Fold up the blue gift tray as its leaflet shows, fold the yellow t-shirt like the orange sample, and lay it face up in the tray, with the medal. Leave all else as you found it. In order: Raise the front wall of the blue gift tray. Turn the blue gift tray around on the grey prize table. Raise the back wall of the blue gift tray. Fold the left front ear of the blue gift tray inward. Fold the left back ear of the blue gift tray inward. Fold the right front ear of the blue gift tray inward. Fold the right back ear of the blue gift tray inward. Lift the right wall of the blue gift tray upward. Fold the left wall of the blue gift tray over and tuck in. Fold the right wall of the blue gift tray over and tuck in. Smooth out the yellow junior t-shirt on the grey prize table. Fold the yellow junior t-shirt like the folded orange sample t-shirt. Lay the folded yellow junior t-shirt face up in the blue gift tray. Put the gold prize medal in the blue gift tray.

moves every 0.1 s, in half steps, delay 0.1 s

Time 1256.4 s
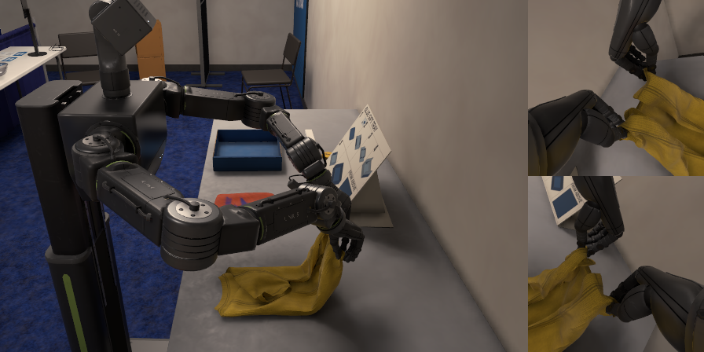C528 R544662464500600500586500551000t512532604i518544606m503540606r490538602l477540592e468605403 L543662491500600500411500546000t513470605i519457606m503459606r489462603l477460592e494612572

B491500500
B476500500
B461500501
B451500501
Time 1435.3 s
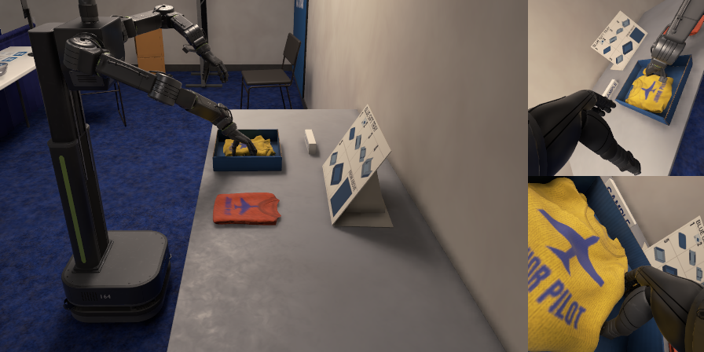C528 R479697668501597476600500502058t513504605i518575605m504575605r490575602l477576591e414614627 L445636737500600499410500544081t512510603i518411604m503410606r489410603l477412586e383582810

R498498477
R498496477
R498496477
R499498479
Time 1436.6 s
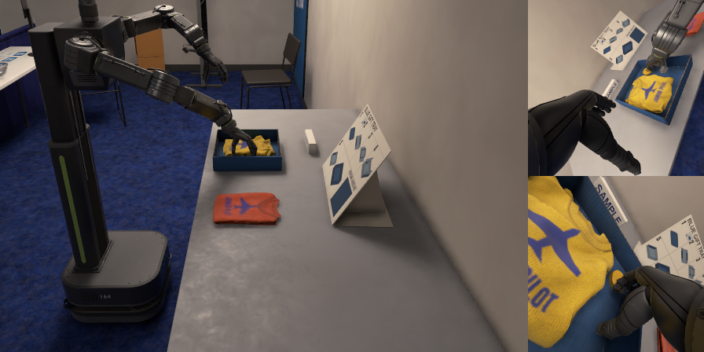C528 R479690662501597475600499502058t513504605i518575605m504575605r490575602l477576591e414610620 L445636737500600499410500544081t512510603i518411604m503410606r489410603l477412586e383582810

R497440497
R488444495502496501500
R478448495504492501500
R470450493507490501500
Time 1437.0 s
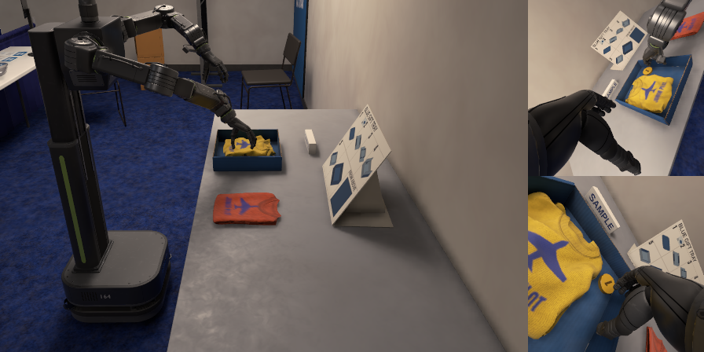C528 R478680662501597476600500504058t513504605i518575605m504575605r490575602l477576591e414603616 L445636737500600499410500544081t512510603i518411604m503410606r489410603l477412586e383582810

R464452493507488501500
R460454492507488501500
R460456492507486504500e483470458
R460456492507486504500e482470459
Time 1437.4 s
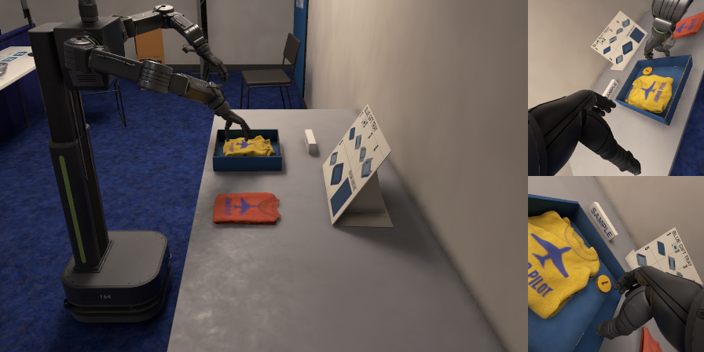C528 R472672661502598480599500510058t513504605i518575605m504575605r490575602l477576591e412598608 L445636737500600499410500544081t512510603i518411604m503410606r489410603l477412586e383582810

R458456494509486502500e481470461
R458456494509488502500
R460454492509488502500
R460456492507488504500
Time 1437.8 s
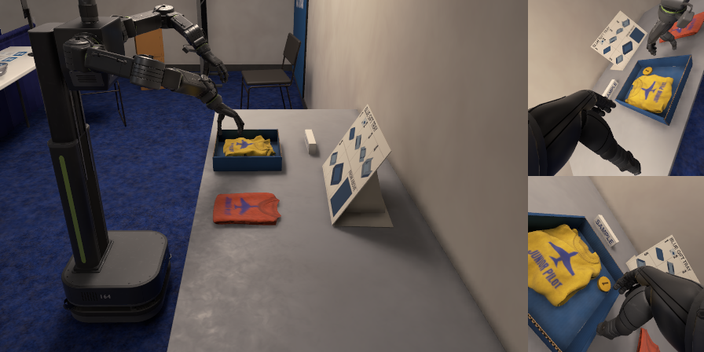C528 R466664660503599485598500518058t513504605i518575605m504575605r490575602l477576591e408593600 L445636737500600499410500544081t512510603i518411604m503410606r489410603l477412586e383582810

R457456493506486502500
R455460494507486504500
R455460494507486504500
R455460494507486504500
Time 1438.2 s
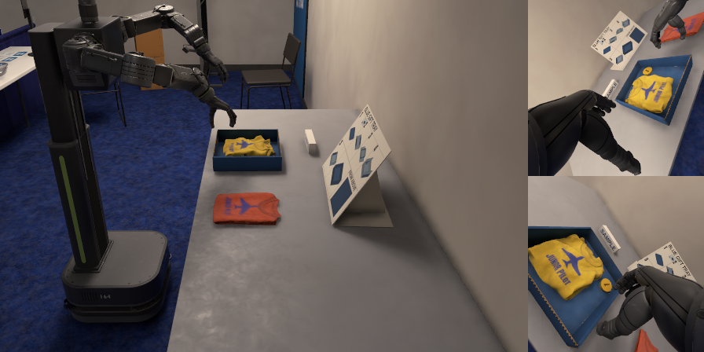C528 R459657659502599490596500526058t513504605i518575605m504575605r490575602l477576591e403589593 L445636737500600499410500544081t512510603i518411604m503410606r489410603l477412586e383582810

R455458494507486504500
R454460493507486504500
R454460493507488504500
R453462494507488504500e466482469
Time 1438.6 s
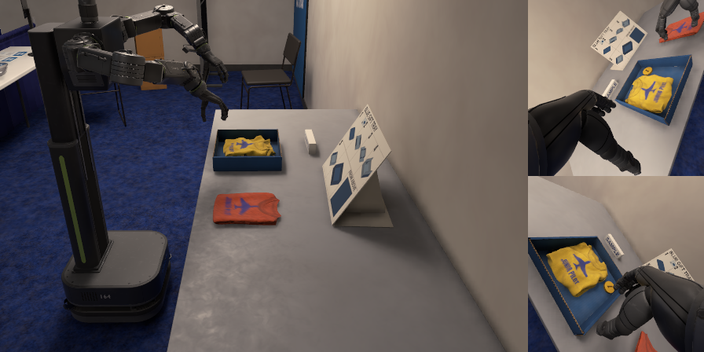C528 R451650658502600494594501534058t513504605i518575605m504575605r490575602l477576591e397586586 L445636737500600499410500544081t512510603i518411604m503410606r489410603l477412586e383583810

R454462496506486502500e468480473
R454460496506486502500
R457462495506488502500
R470474496506492502500
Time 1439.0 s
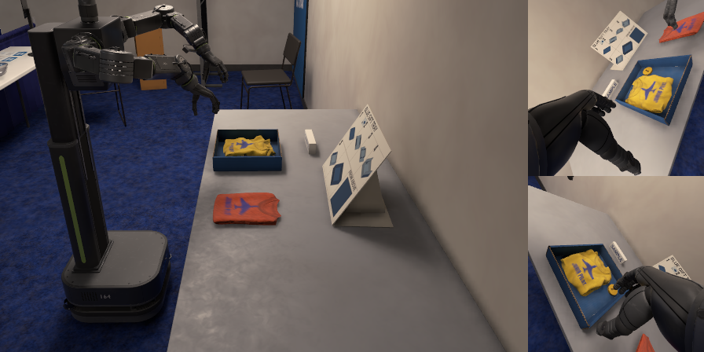C528 R443643657501600498591500542058t513504605i518575605m504575605r490575602l477576591e391583581 L445636737500600499410500544081t512510603i518411604m503410606r489410603l477412586e383582810

hold
R494496501502498501500
hold
hold
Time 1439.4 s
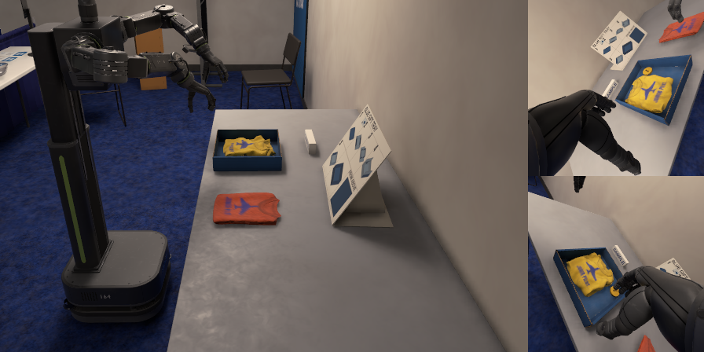C528 R441641657500600500590500544058t513504605i518575605m504575605r490575602l477576591e388582579 L445636737500600500410500544081t512510603i518411604m503410606r489410603l477412586e383582810

hold
hold
hold
hold
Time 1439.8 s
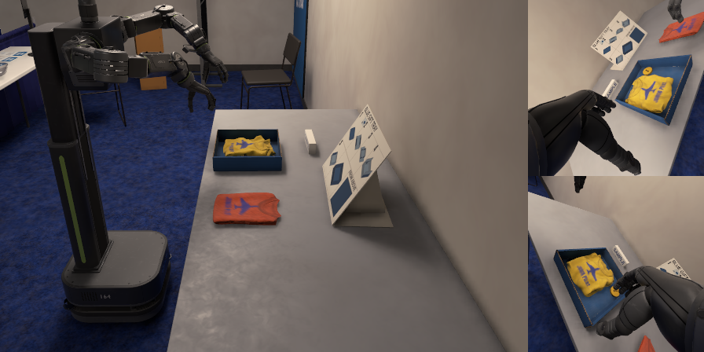C528 R441641657500600500590500544058t513504605i518575605m504575605r490575602l477576591e388582579 L445636737500600500410500544081t512510603i518411604m503410606r489410603l477412586e383582810

hold
hold
hold
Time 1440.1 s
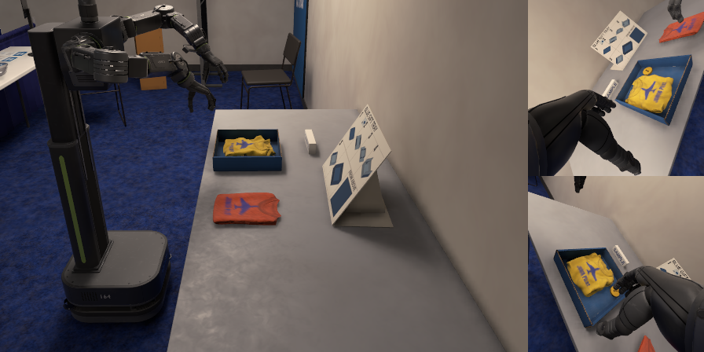C528 R441641657500600500590500544058t513504605i518575605m504575605r490575602l477576591e388582579 L445636737500600500410500544081t512510603i518411604m503410606r489410603l477412586e383582810

hold
hold
hold
hold
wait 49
done
